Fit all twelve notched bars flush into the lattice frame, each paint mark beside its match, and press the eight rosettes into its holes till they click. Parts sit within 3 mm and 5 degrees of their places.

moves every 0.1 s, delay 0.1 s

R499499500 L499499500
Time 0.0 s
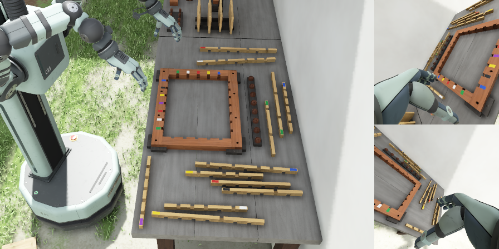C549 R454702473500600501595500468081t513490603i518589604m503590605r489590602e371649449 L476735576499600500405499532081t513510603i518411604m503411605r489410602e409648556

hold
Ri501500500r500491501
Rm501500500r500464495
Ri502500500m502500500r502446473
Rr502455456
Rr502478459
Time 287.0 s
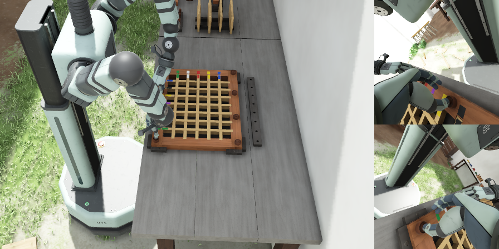C549 R467774481502600498461502592033t513516605i520561605m505562606r492534555e458661441 L468773537501600502546498589031t512482605i520438606m505439605r491467555e470660570

R506503486 L507502515
R505507485t499503499 L506505516t501501500
R501511492t500499500e507512491 L502510509t499502499
R499510498t500497500 L499510503
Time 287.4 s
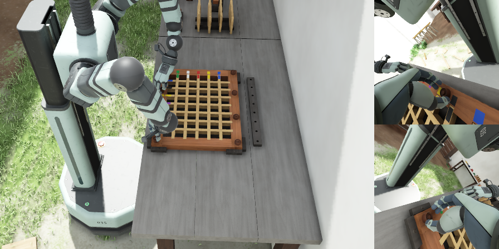C549 R469776476500600500461500592024t512525604i520561605m505562606r492534555e457663438 L470775541499600500546500589030t514481605i520438606m505439605r491467555e472661575

R498508500t501495500
R499503501t501497500 L500501501t499501500
Rt501497500
Rt501497500
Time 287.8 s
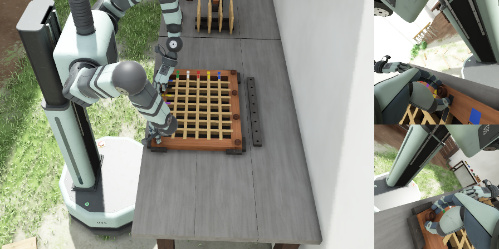C549 R469777476500600501461499592029t512520604i520561605m505561605r492534555e459665437 L470777542499600499546501589032t513483604i520438606m505439605r491467555e474663575

Rt501496500 Li499501499
Rm500501500
Rt501498500i500497500m500497500 Lt499496500i500505500m500503500
Ri500496500m500495500 Lt499495500m500505500
Ri500496500
Ri500496500m500495500 Lt500495500i500505500m500505500
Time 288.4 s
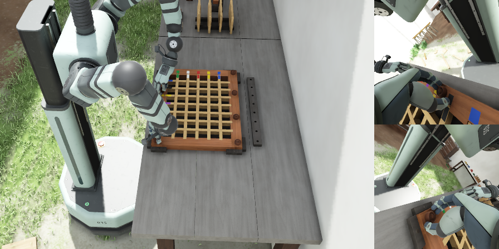C549 R469778476500600501461499592028t512519604i520559605m505559605r492534555e459665437 L470777542499600500546501589028t513482605i520441605m505441605r491467555e474663575

Ri500496500m500496500 Li500502500m500501500
Ri500498500m500499500 Lt501486496i499507498m500506498r500500499
Rt501513498i499494499m500495498r500500499 Lt502473490i498513496m500512495r500500497
Rt503526492i498488496m500489495r500500497 Lt503468485i498517494m499515493
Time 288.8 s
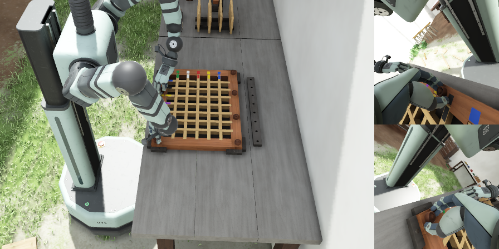C549 R469778476500600501461499592025t512519604i520557605m505554605r492534555e459665437 L470777542499600500546501589018t513476604i520445605m505445605r491466555e474663575

Rt504535486i497483494m499485493 Lt503474489i498514495m499512494
Rt504531486 Li498515495m499513494r500500498
Rt504531486i498484494m499486493r500500498 Lt502476490i497514495m500512495r500500498
R499500501r500500498 L500499500t502478491i498512496m500510496r500500498
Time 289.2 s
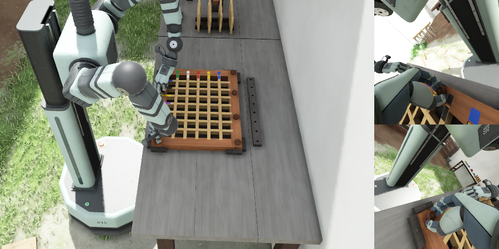C549 R469778475500600501461499592016t512524603i519554604m504551603r492534552e459665437 L470777542499600500546501589016t513474604i521446605m504446604r491466552e474663575

Rt504529488i499485495m500487495r500500498 Lt501482493i498510497m501509497r500500498
R499499501t503526489i499486495m500488495r500500498 Lt501484495i498509498m501508498r500499498
Rt503522492i499489497m501491496r500500498 Lt501486496i498508498m500507498r500499498
Rt502517494i498491497m501494497r500501498 Lt500488497i499507498m500506498r500499498
Rt501513496i498494498m501496498r500501498 Lt500490497i499506498m500505498
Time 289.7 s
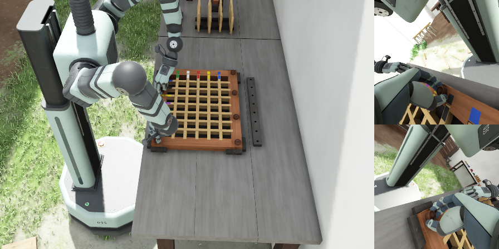C549 R470778476500600501461499592015t512524604i521554605m504550604r492534550e459665437 L470777542499600500546501589017t513475604i520445605m505446605r491466549e474663575

Rt500509498i498495499m500497499 Lt499493498i499505499m500504499r500499499
Rt500507498i499496499m501498499r500501499 Lt499494498i499504499m500503499r500499499
Rt500504500i500498500m500499500 Lt500497499i500502499m500502499
R499500500t501501500i501500500m500499500r500500501 Lt500499500i500501500m500501500r500501500
Rt501500500m499500500 Lt500500501i500499500m500499500r500501501
R499501500i500501500m500501500 Lt500501500
Rt500500499 Li500499500m500499500
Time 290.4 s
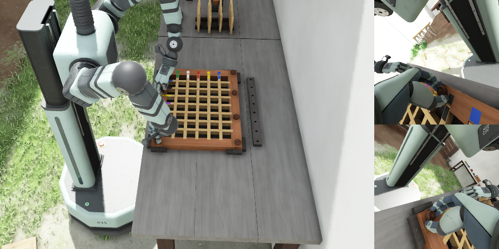C549 R469778476500600501461499592020t512521604i520555605m505552605r492535549e459665437 L471777542499600500546501589021t514477604i520443606m505444606r491465548e474663575

Rt500499500i500502500m500502500 Lt500501500i500499500m500499500
Rt501495500i500506500m500506500 Lt500505500i500495500m500495500
Rt501491500i500512500m500512500r500499503 Lt499508500i500492500m500490500r500501503
Rt501486500i500517499m501514500r500499504 Lt499511500i500490500m500488500r500501505
Rt501484500i499520499m501513501r500499505 Lt499512500i500489500m500486500
Rt500488500i498521498m501514500r500499504 Lt500512500i499489500m500485499r500500504
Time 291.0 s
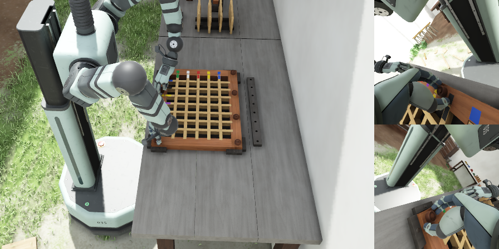C549 R469778476500600501461499592036t513514604i520564605m505562605r492534551e459665437 L471777542499600500546501589036t513484605i520436606m505436605r491466551e474663575

Rt500491500i499512500m500517500 Lt500512500i499489500m500483498r500500503
R499500501t499492501i500506501m500521500r500500502 Lt500512500i500489500m500486499
Rt500490501i501504502m500522499 Lt500512500i500489500m500491500
Rt500490499m500522497 Lt500511499i500489499m500494501
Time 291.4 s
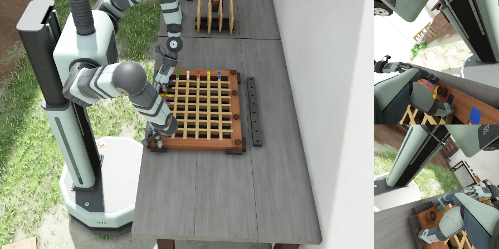C549 R469778475500600501461499592068t513501604i519584604m505579604r492533555e459665437 L471777542499600500546501589066t512498605i520422606m505418604r491466555e474663575

Rt500492499i500504500m500517497 Lt500508499m500495501
Ri500503499m500500501 L499500500i500496499
Rm500492502 Lm500499500
Rm500490503
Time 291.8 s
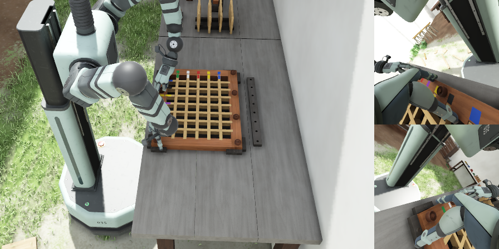C549 R469778476500600501461499592081t513490604i520588605m505600602r492534555e459665437 L471777542499600500546501589081t512510603i520412605m506410605r491466555e474663575

L499500501
R499496501m500497501 L499496501
R499488500 L499488501
R501478497500502500500 L500479504500498500500
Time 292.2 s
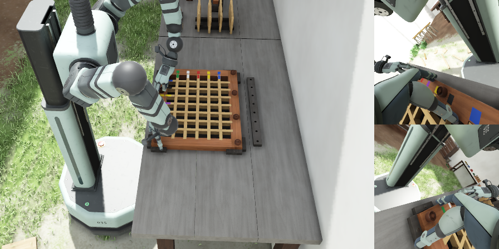C549 R469777476500600501461499592081t512489603i520587605m505591605r492534556e458665437 L470776542499600500546501589081t512510603i520411604m506411605r491466555e473663575

R503470492500507500500 L503472510500495500500
R509468483500516500500 L509471522500488500500
R517470470500527500500 L516474537500480500500
R524473461500535500500 L521478549500473500500
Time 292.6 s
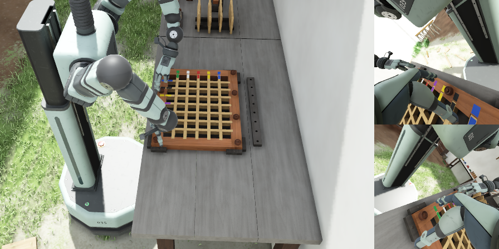C549 R472766472500600501472499596081t512489603i520587605m505590605r492534556e447658434 L473766546500600500538500592081t512510603i520411604m506411605r491466555e466655580

R526475458499538500500 L524480553500471500500
R524476460499536500500e469495493 L524481554500470500500
R521479464500532500500e482491504 L524480555500470500500
R517483471500526500500e492490509 L522481551500472500500
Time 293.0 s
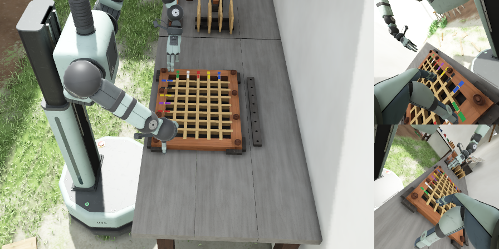C549 R482756455500600501523499597081t512489603i520587605m505590605r492534556e431656426 L482758567499600499499501600081t512510603i520411604m506411605r491466555e454649598

R513487479499520500500e498492510 L520484545500476499500
R508491487499512500500e500494507 L516487536500480499500
R503496494500505499500e502497504 L511490527500485500500e491498505
Re502500501 L507493517501491500500e498498498
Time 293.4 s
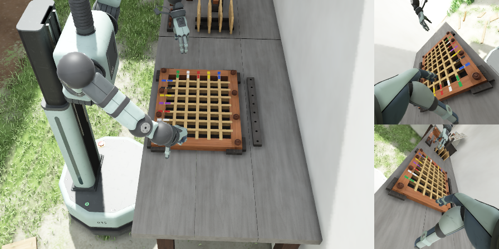C549 R488750445500600500551500586081t512489603i520587605m505590605r492534556e428652430 L490751586500600499463501593081t512510603i520411604m506411605r491466555e444647608

R499501500500500500500 L503497507501496500500e501499497
Le501500498
hold
hold
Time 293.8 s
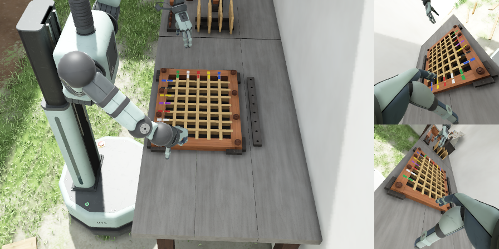C549 R489750445500600501552499586081t512489603i520587605m505590605r492534556e428652430 L492749591500600499455500589081t512510603i520411604m506411605r491466555e443647607

hold
hold
hold
hold
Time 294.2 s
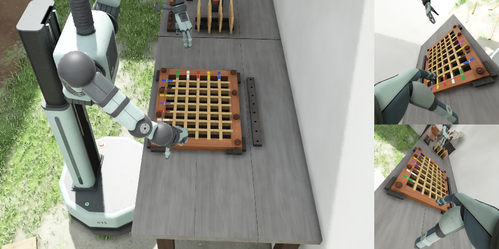C549 R488750445501600501551499586081t512489603i520587605m505590605r492534556e428652430 L492749591500600499455500589081t512510603i520411604m506411605r491466555e443647607

hold
hold
R499499500
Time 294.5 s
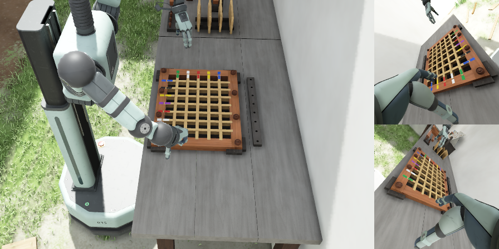C549 R489750445501600501551499586081t512489603i520587605m505590605r492534556e428652430 L492749590500600499455500589081t512510603i520411604m506411605r491466555e443647607

done
